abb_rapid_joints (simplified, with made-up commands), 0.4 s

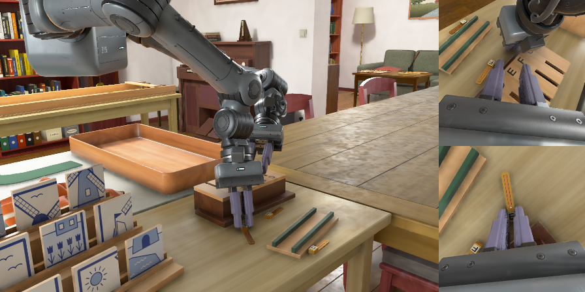R joints 95 42 -130 96 -68 -19 38, 484 -387 17, 12 -39 -91, -95 -30 0, 13. L joints 61 -6 -72 47 -51 17 -150, 506 -255 96, -15 -85 -50, -98 18 0, 27. Torso joints 386. Base. Camera 537 -1177 398, -12 96 -26, 99 12 -2
T_ROB_R: MoveAbsJ [95.0,41.6,-129.9,96.4,-67.9,-19.4,38.2], v10, fine, tool0;
T_ROB_R: g_MoveTo 12.8;
T_ROB_L: MoveAbsJ [61.3,-6.5,-71.7,46.7,-51.2,16.8,-149.7], v10, fine, tool0;
T_ROB_L: g_MoveTo 26.6;
Set_torso [385.8];
Set_base [0.0,0.0,0.0];

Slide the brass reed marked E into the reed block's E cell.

T_ROB_R: MoveAbsJ [95.9,41.9,-129.6,97.1,-68.9,-19.1,38.5], v10, fine, tool0;
T_ROB_R: g_MoveTo 0.0;
